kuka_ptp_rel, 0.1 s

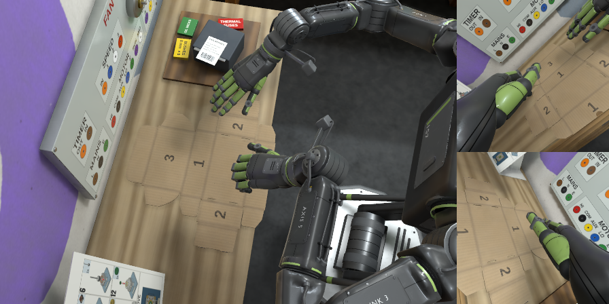R joints 50 37 -46 104 64 -70 -4, 508 -99 946, 5 7 -100, 61 79 9, 30, tips 64 99 76, 26 140 101, 4 147 108, -17 138 105, -38 119 90. L joints 97 47 -92 135 59 -88 89, 404 130 1019, -1 -1 -100, -100 0 1, 0, tips 64 -95 80, 23 -80 105, 5 -84 112, -13 -78 106, -32 -69 91. Torso joints 432. Base. Camera 378 484 1973, 12 -38 -92, -95 -31 1

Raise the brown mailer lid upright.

R: GRIP(28.0)
R: SET_thumb({thumb_x -1.0, thumb_y 0.2, thumb_z 0.0})
R: SET_ring({ring_x -0.1, ring_y 0.8, ring_z -1.1})
